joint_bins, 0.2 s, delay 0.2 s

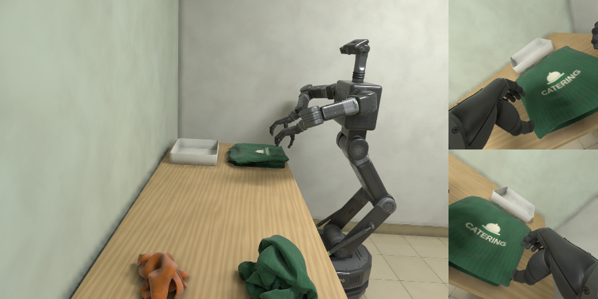R joints 72 67 -104 137 11 -65 96, 383 -208 142, 20 10 -97, 98 -1 20, 56, tips 15 12 124, 21 82 126, 4 83 125, -13 84 122, -28 86 109. L joints 78 26 -109 129 19 -90 113, 378 25 143, 20 -10 -98, -98 1 -20, 58, tips 15 -10 125, 21 -84 125, 4 -84 125, -12 -84 122, -28 -85 110. Torso joints 364. Base. Camera 682 1953 678, 2 -96 -29, -100 -4 5

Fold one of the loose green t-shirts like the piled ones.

117 124 125 123 113 129 135 155 128 128 128 128 128 128 128 128 128 128 128 128 128 128 128 120 125 122 122 118 129 132 154 128 128 128 128 128 128 128 128 128 128 128 128 128 128 128 128 128 128 128
